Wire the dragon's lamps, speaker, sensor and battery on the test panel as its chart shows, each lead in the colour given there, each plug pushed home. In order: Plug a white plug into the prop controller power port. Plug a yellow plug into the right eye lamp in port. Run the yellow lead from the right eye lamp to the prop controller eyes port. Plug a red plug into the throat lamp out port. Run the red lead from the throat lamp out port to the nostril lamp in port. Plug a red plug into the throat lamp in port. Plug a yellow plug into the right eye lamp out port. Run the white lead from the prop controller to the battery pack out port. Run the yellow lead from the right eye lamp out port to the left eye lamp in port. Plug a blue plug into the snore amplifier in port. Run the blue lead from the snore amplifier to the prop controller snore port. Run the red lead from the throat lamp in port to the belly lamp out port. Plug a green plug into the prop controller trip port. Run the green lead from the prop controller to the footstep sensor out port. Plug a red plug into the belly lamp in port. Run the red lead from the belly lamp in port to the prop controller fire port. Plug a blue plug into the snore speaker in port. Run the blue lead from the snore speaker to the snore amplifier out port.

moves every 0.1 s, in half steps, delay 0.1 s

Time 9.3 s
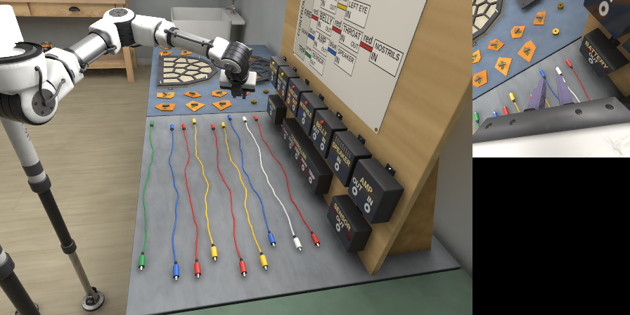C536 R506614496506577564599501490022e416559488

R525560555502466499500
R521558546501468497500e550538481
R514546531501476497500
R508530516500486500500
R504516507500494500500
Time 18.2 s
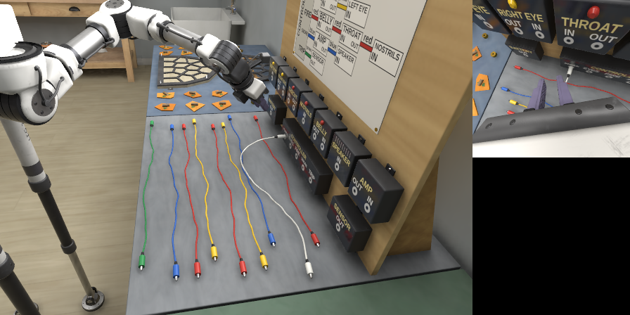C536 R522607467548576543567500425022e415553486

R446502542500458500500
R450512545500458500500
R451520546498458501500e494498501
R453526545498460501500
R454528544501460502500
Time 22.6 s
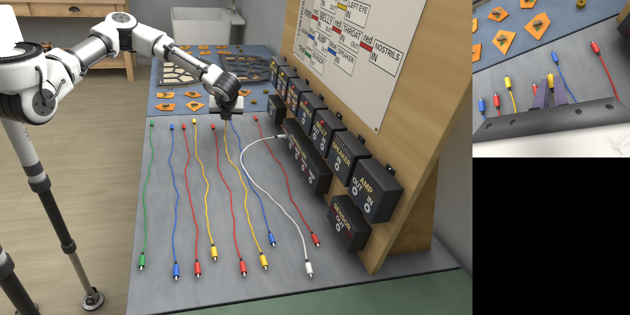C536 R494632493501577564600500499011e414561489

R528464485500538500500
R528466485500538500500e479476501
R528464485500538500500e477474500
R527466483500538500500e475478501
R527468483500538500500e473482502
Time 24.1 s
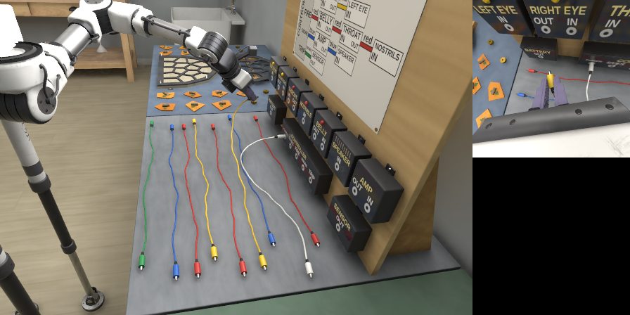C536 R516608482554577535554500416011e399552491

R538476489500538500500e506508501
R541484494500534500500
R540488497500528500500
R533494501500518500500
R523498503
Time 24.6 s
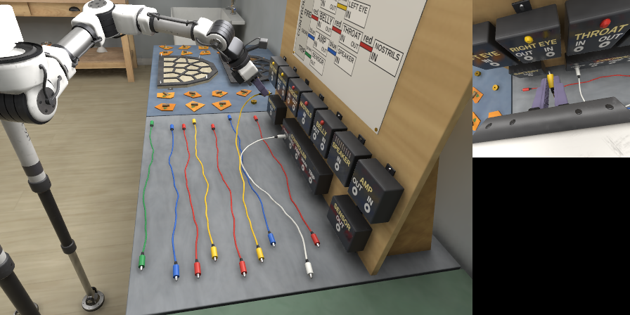C536 R527602479562577515523500403011e402555491

R511500503
R504500500
hold
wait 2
R503500498
R509500499
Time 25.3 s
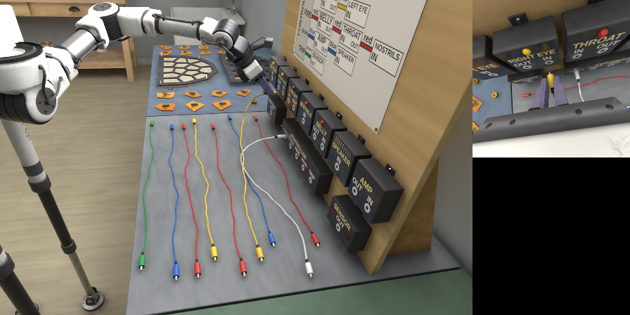C536 R530602479563577513520500402011e404556491

R516500500
R523500503
R523500503
R521500504e516500495
R521500504e517498494
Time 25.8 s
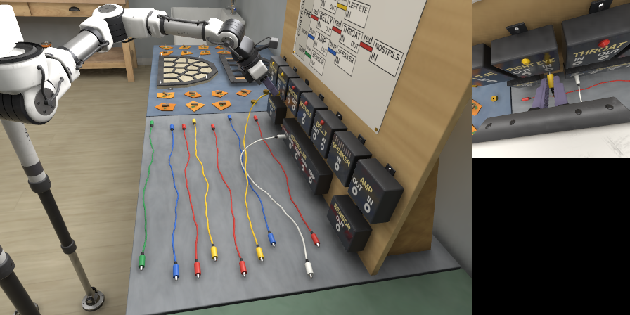C536 R534602479563577513520500402011e408557490

R522500505e517500494
R522500505501502497500
R522500505
hold
hold
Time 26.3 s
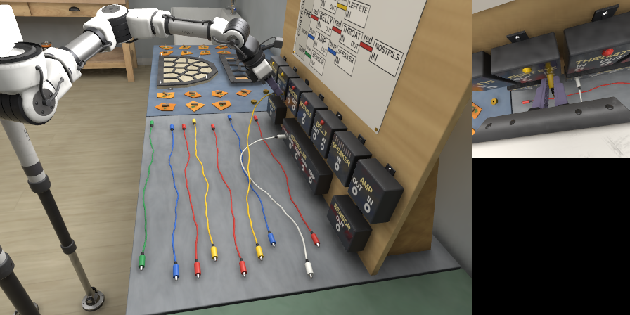C536 R537602480562578512519500402011e411557489

hold
R508500502
R503500501501500494511
hold
hold
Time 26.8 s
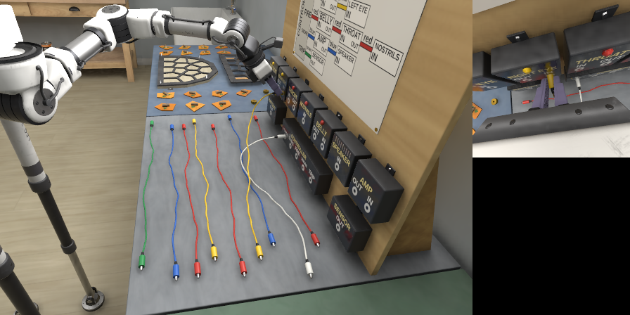C536 R537602480562577512519500402011e411557489

hold
hold
hold
R497498499
R494492499
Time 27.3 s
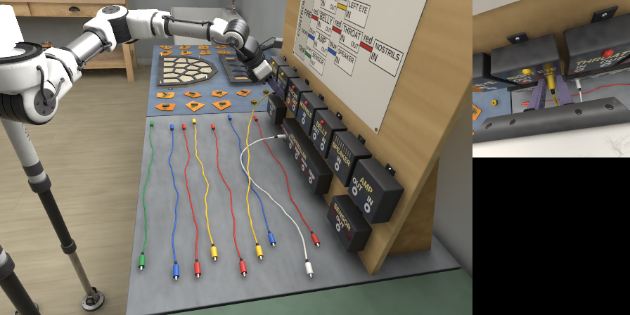C536 R537602480563576512519500402022e411558489

R488482496
R477468486500506500500
R465458470500514500500e469476503
R462464441500524500500
R463476417500532500500
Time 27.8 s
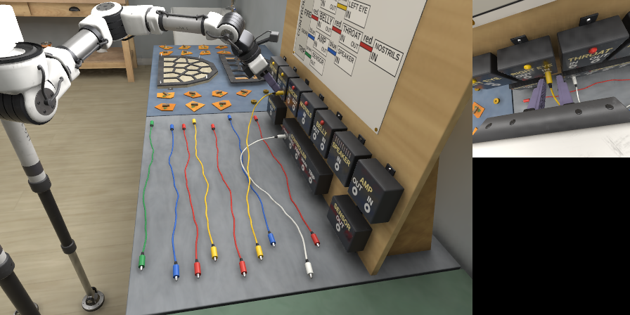C536 R533596477564576509515500401022e406555490

R471494398499538503500e487508506
R476506393499538503500e499510503
R482514387500540500500e508514502
R485520387500540500500
R488522388500540500500
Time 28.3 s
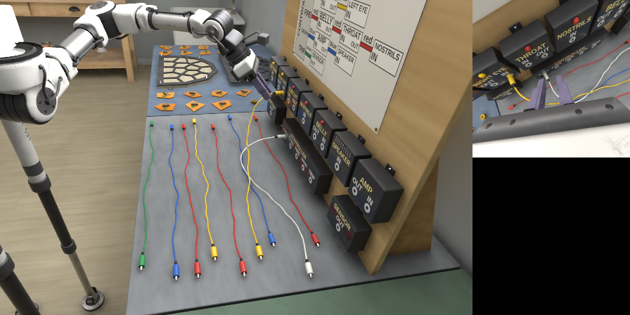C536 R525594452563577490483500401022e403556491

R489526390498538501500e534530498
R489528390498538501500e535522495
R490530389500540500500e544526492
R491530390500540500500e549530489
R491532390500540500500e554534485
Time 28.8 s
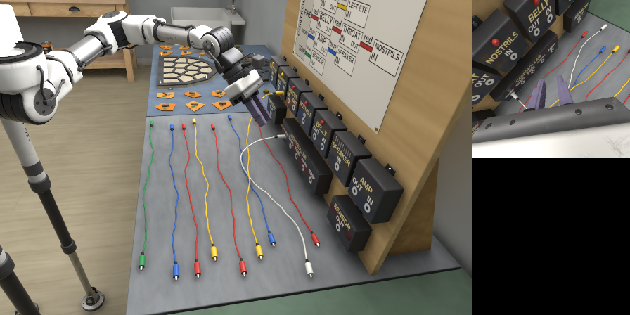C536 R522601424556577469451500413022e412562490

R493534392500538500500e559528478
R493536392500538500500e563528473
R494538394500538500500e566532469
R495538393498540501500e568538465
R495540393498540501500e568538461
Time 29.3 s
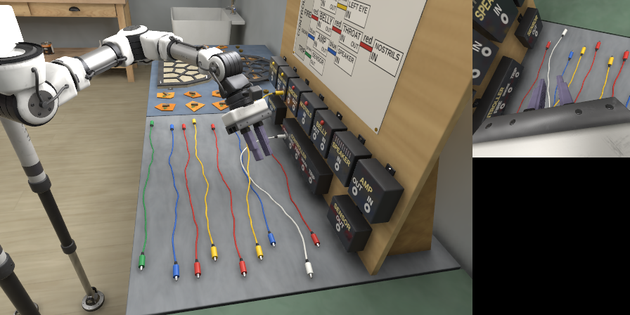C536 R520609396542577452424500435022e427570484

R495542393500538500500e570536453
R495544395500538500500e567538449
R495544400500538500500e565540446
R496546409499536498500e556538447
R496550420500532500500
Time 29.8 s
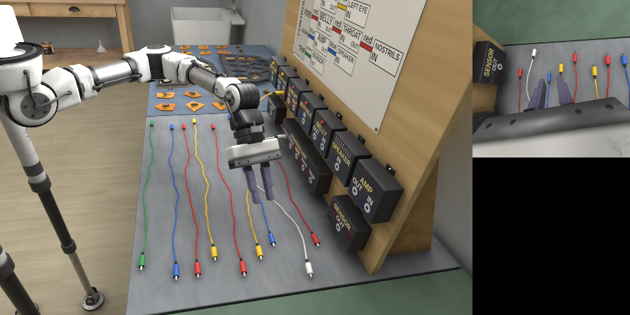C536 R518620369522577440406500465022e445579472

R499538444500522500500
R499528468500514500500
R500512488
hold
R500500500
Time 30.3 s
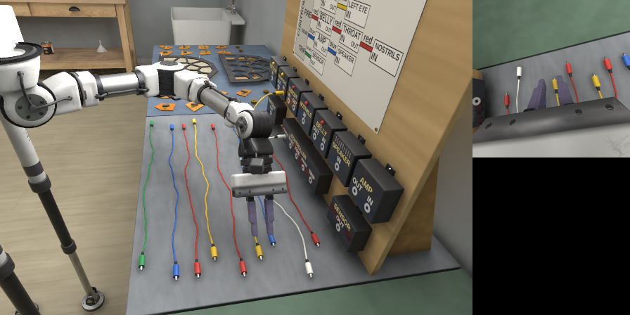C536 R517629356511577437402500482022e453587463

hold
R500504500
R500516500
R498534501500502500500
R498552501e497524499
R498560501e496524500
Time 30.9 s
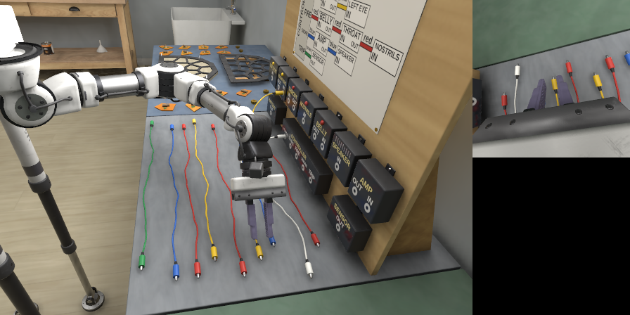C536 R517632356511577437402500483022e453589463

R498546501e496522500
R498528501e497516499
R500514500
hold
R500500500
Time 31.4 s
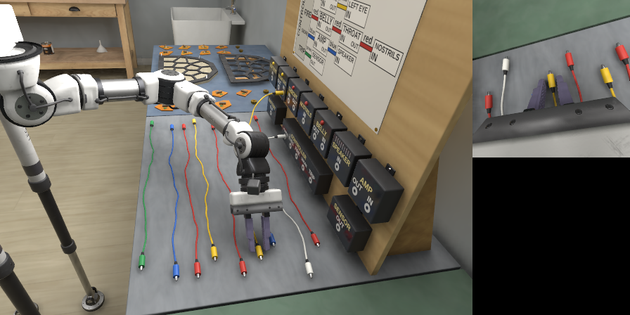C536 R517642357511577437401500483022e452593463

R500498500500500500478
hold
R500500500
hold
hold
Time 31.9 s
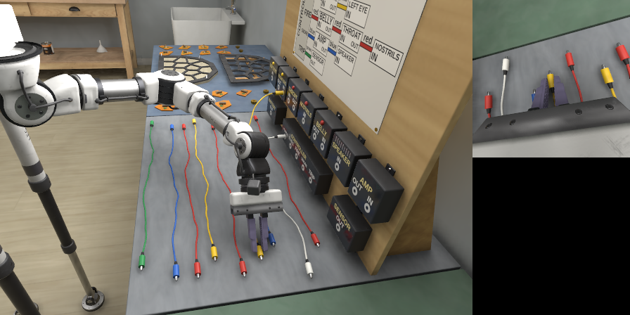C536 R517642356511577437401500483012e452593463

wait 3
R498490501
R496476500500498500500
R485454502500488500500
R471440506500478500500e481448530
R458432519500470500500e468430543
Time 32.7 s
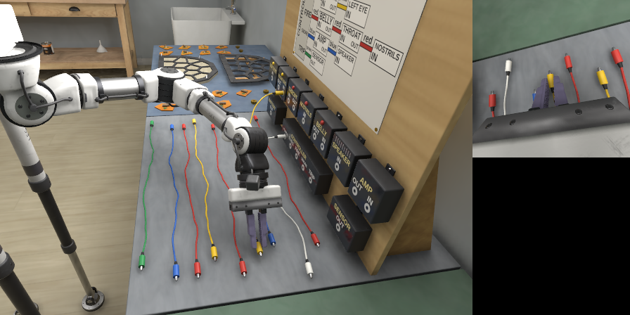C536 R516638357513577437402500480011e451591464

R454434535500464500500e451432554
R457450557500460500500e438442559
R464466576498460501500e430456557
R477484589498460501500e424470556
R489494596500460500500e424482551
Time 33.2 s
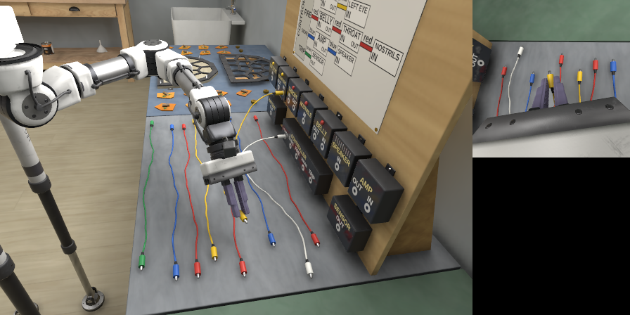C536 R505624368532577444413500450011e438575477

R497508595500460500500e432492539
R505512596500460500500e435494535
R512516596501460502500
R517516597501460502500
R522518594500460500500
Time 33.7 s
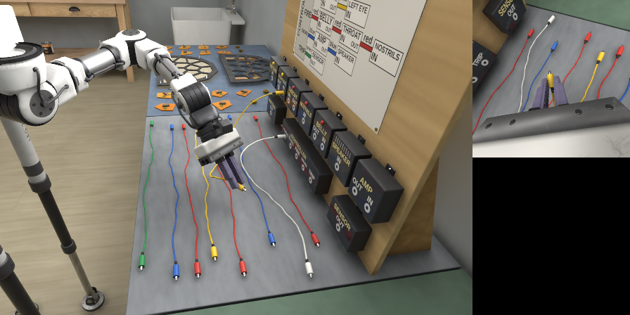C536 R505624390548576457434500425011e421573488

R527518594500460500500e464510515
R532518591500460500500e474508511
R536516590500460500500e484506505
R540514588502460499500
R543514589502460499500
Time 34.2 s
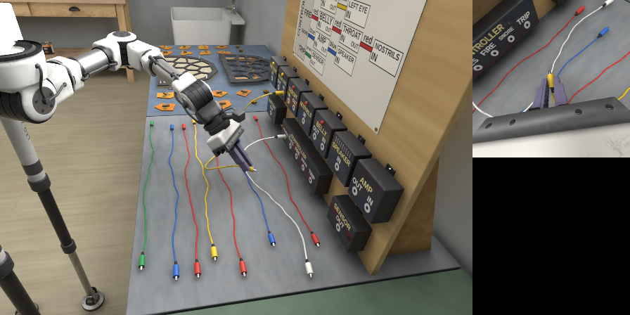C536 R513629416561577478467499406011e413575492

R548508586500460500500
R550510582500460500500
R553506575500462500500e525506492
R552502569500464500500e530500488
R549500557502470499500e534500486
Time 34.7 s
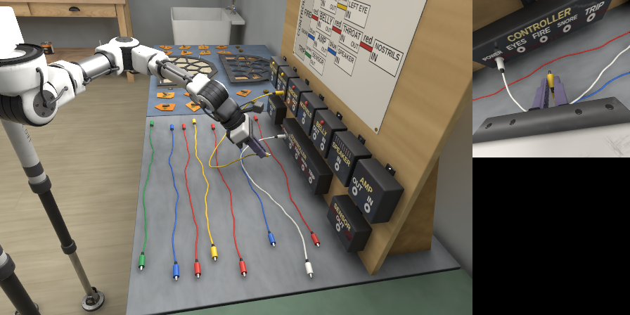C536 R525632437564577500501499400011e415579491

R543500544502476499500e532504487
R536498527500486500500e527502490
R523498514500494500500e516498492
R512500504
hold
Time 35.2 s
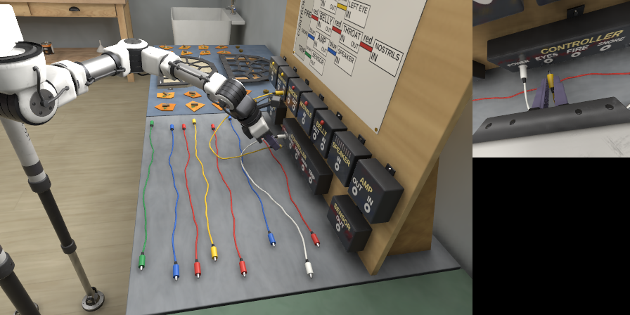C536 R535632447563577512519500402011e422579488

hold
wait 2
R503498498
R509498499
R516498500
R522500501
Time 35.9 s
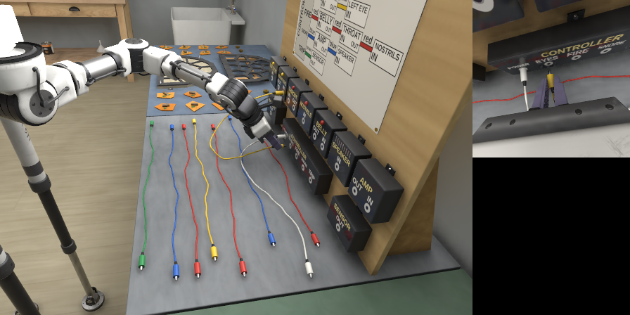C536 R537631447563577512519500402011e423579487

R523500503
R521500504
R521500504
R524500504
R522500505
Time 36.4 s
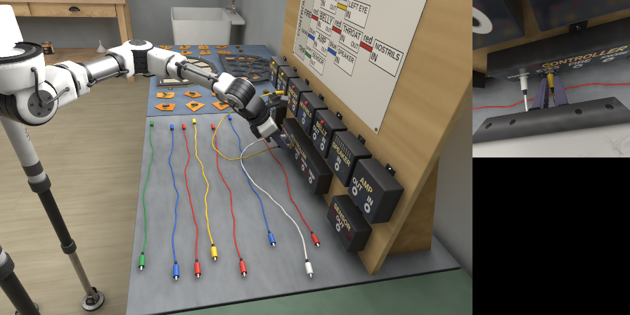C536 R541631448562577512519500402011e426580486

R519500505
R517500504
hold
hold
R510500501
R503500501501500494511e497498502
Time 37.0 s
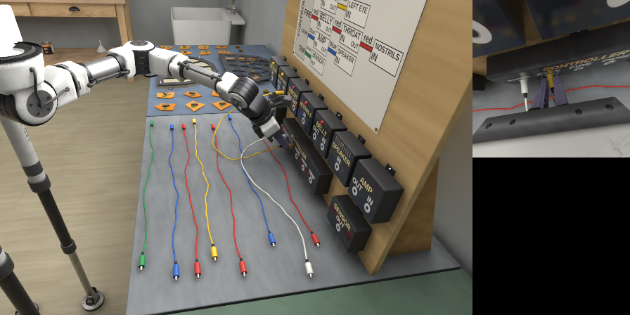C536 R542631448561578512519500402011e427580485

Re497498502
hold
hold
R499500498
R493492497
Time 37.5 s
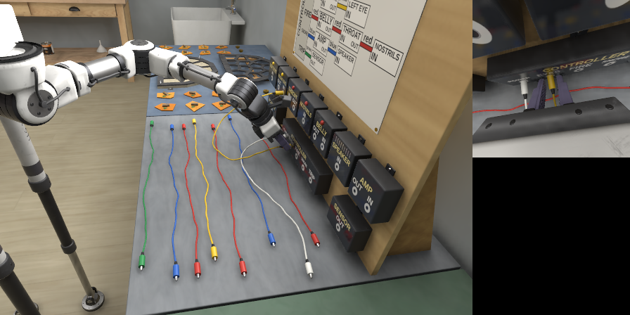C536 R543631448563577512519500402022e427579485

R487482498500498500500
R480464498500492500500
R473448498500484500500e492462502
R467434499500474500500
R461432505500466500500
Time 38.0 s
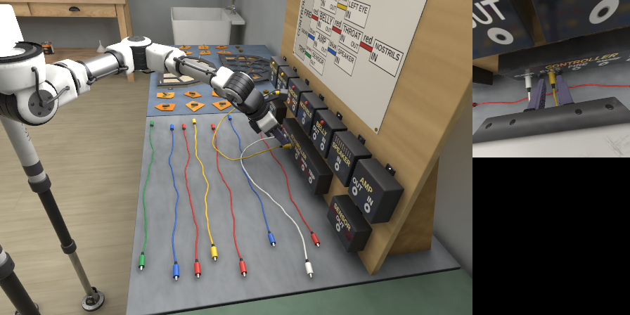C536 R539625448563576516524500403022e425575486

R455436514500462500500
R450444521500460500500e490456499
R443454530498460501500
R439464538498458501500
R436478544501458502500
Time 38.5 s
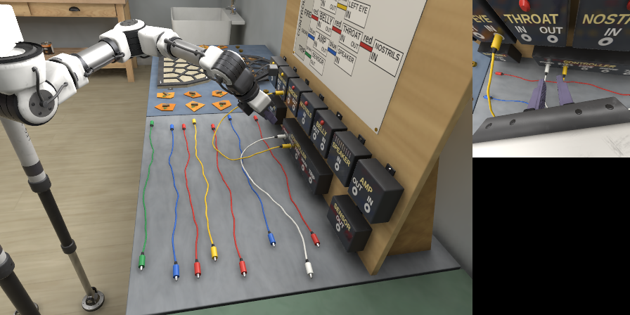C536 R527609452555576535554500416022e423565486

R437488546501460502500e476482507
R437498550500460500500e473488510
R436506553500458500500e473492510
R437514555500458500500e475498508
R441518553501460502500e477502509
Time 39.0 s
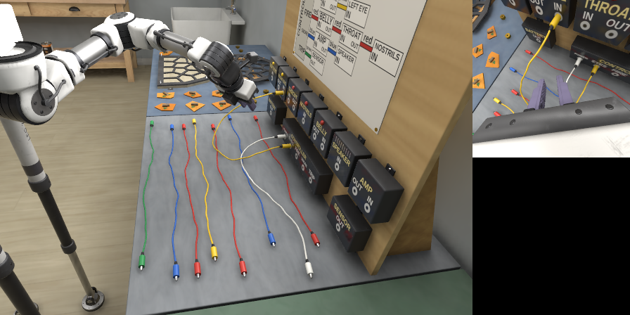C536 R511607464539576552580499441022e416561488

R442524552499460503500e478510511
R444530553498460501500e479506508
R445534552500458500500e479486504
R448536553500460500500e482482502
R450538552500460500500e487488501
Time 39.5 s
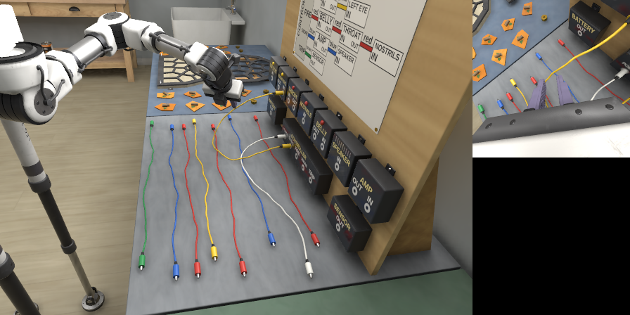C536 R496613478518577562596500473022e410561491

R452544548500460500500e490484499
R457548545501460502500e496494500
R461550540501462502500e502516503
R473544528500470500500e507520503
R484532517500480500500e504502500
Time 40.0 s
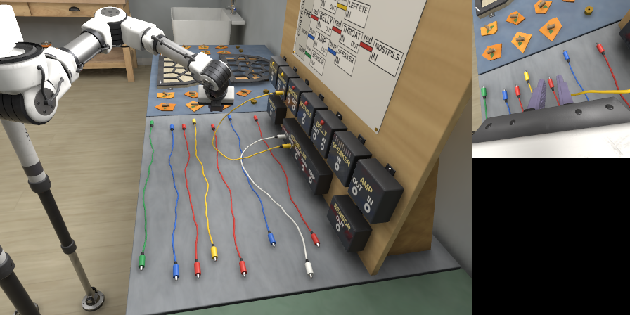C536 R484625490495576564600500508022e408560491

R494516506
hold
hold
hold
R501516497
R501536497
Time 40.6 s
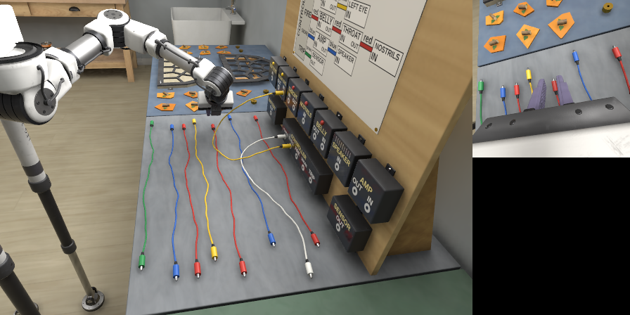C536 R482629492489576564599500516022e409561491

R501556497500498500500
R502560499e513530502
R501548497
R501528497
R500514500
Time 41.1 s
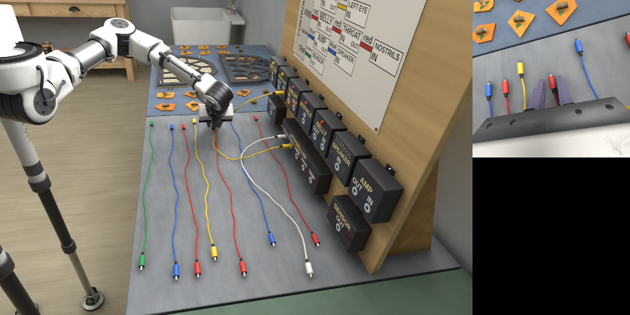C536 R483641491489576564598500517022e412567491

hold
R500500500
R500498500500500500478
hold
R500500500
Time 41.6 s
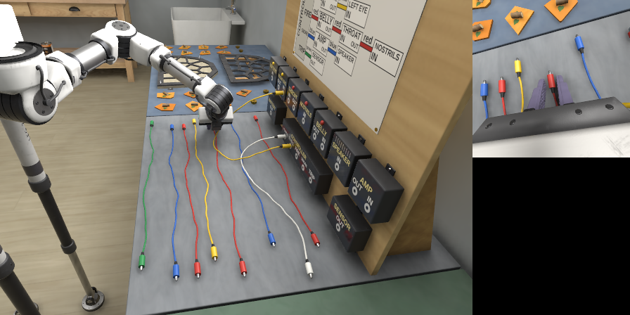C536 R483642491489576564599500517022e412568491

hold
hold
hold
R497492499
R492482498500504500500
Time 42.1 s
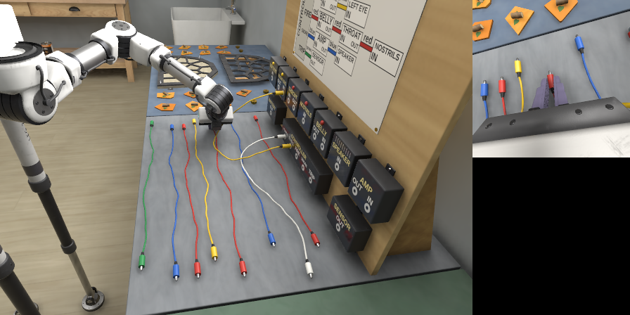C536 R483642491489576564598500517011e412568491

R474472492500512500500
R456464485500520500500e441460510
R440456475500528500500e424450509
R437450466500534500500e413446507
R451442458498538501500e422448499
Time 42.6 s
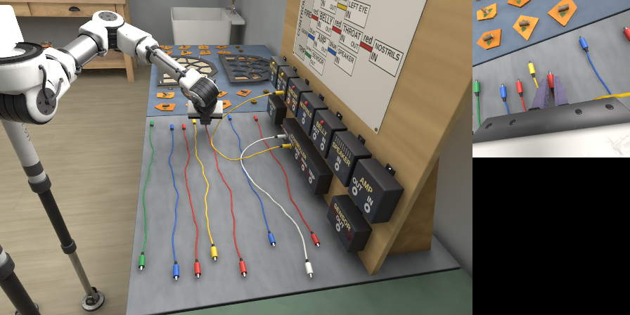C536 R475635488498576565600500504011e401561493

R472434451498540501500e438446491
R500430446500538500500
R520428445500538500500e481482495
R540430450501538502500e498508504
R553436453500540500500e507502500
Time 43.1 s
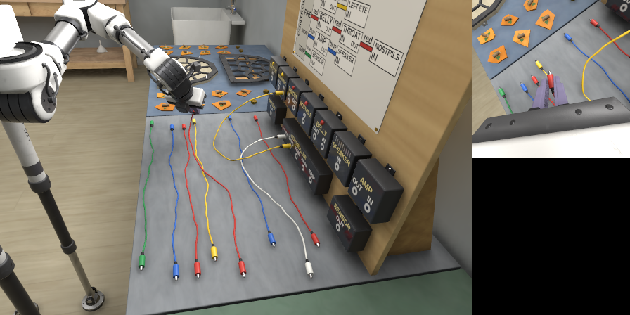C536 R470618476520577561595500470011e388550492

R564440456500540500500e518490496
R568444458500540500500e524486493
R575450461500538500500e529490494
R579454464500538500500e532494495
R581460464500540500500e535500495
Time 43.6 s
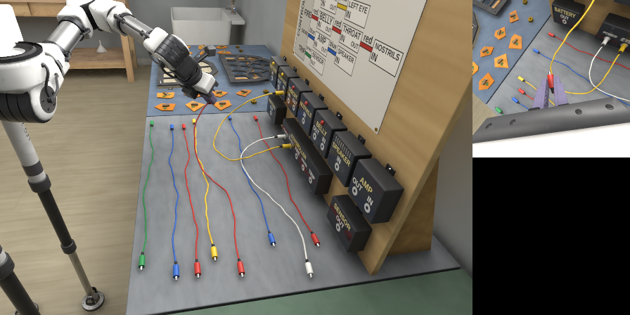C536 R485603465539577551579500439011e392549491

R585466467499540498500e537506496
R589472469499540498500e542510496
R591480472499538498500e545514496
R593490476502538499500e547522497
R592502481502540499500e547530497
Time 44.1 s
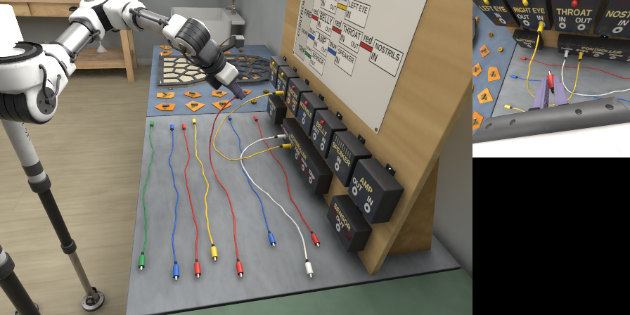C536 R507595456554577535554500416011e403550489

R588516486500538500500e543534497
R580528493499536498500e538538498
R570534499499530498500e532538499
R556530503499522498500
R538522505500512500500
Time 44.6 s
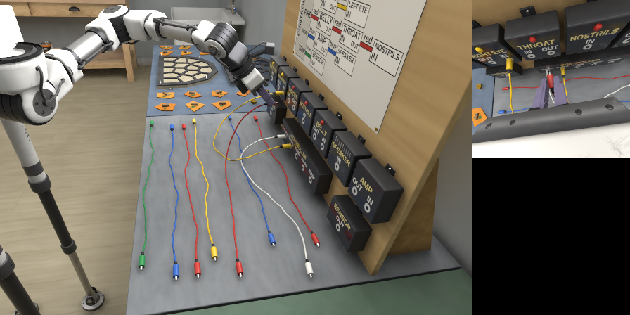C536 R529599453562577516525500403011e414558488

R524512504
hold
hold
hold
R501500502
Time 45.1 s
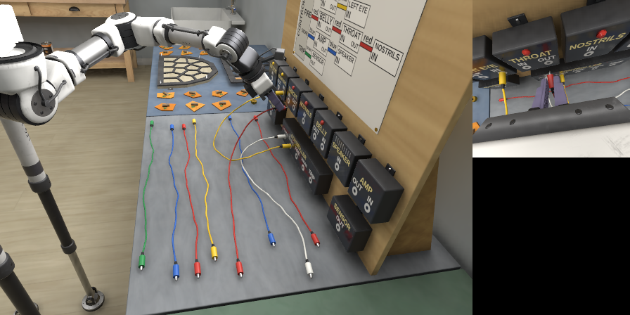C536 R535602453563577512520500402011e417561488

hold
hold
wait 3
R504500500
R509500499
R516500500
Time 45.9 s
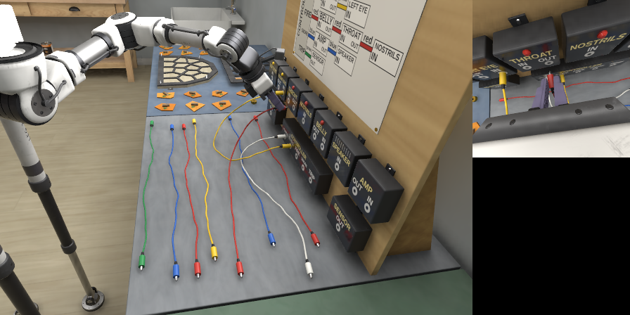C536 R535602453563577513520500402011e418561488

R520500502
R523500503
R521500504
R519500505
R521502504e512496493
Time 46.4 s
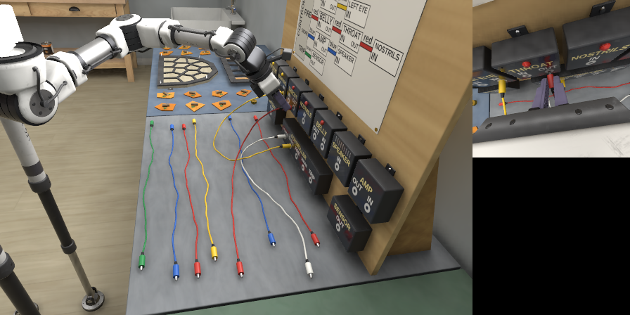C536 R540601454562577513520500402011e422562486

R522502505501502497500e509496495
R521500504e510504496
R514500503e506506499
hold
hold
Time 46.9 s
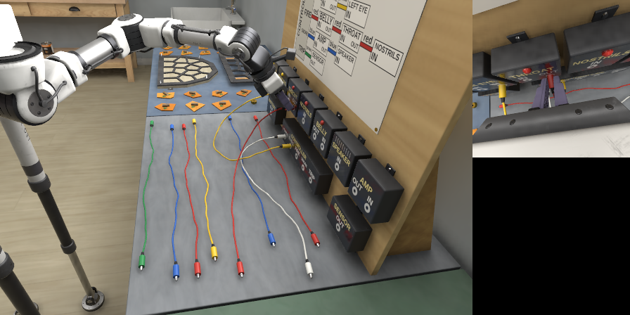C536 R542602454562578512519500402011e424562485

hold
R508500502
R503500501500500496511
hold
R502500499
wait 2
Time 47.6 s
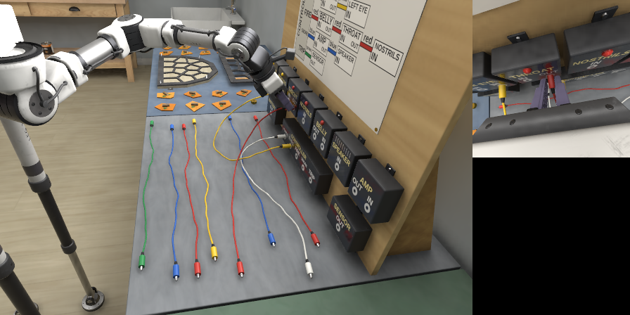C536 R542601454563577512519500402022e423562485

hold
hold
R496492500
R489484497
R476468487500506500500
